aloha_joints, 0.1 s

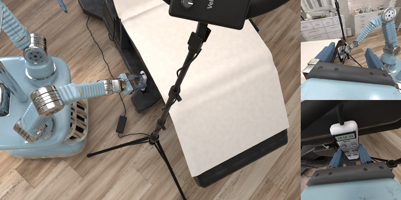R joints -46 26 -23 121 23 -17 152, 578 12 680, 78 32 -53, 39 -92 1, 45. L joints 7 -31 -18 112 55 89 72, 293 258 981, 44 -89 -13, -87 -38 -30, 94. Torso joints 248. Camera 449 -606 2181, 11 33 -94, 99 -7 9
[0.127, -0.534, -0.321, 1.948, 0.963, 1.560, 1.250, 1.00, -0.807, 0.455, -0.404, 2.119, 0.399, -0.298, 2.649, 0.48, 0.248]

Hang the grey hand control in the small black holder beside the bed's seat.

[0.127, -0.534, -0.321, 1.948, 0.963, 1.561, 1.250, 1.00, -0.788, 0.462, -0.388, 2.121, 0.390, -0.311, 2.662, 0.38, 0.248]
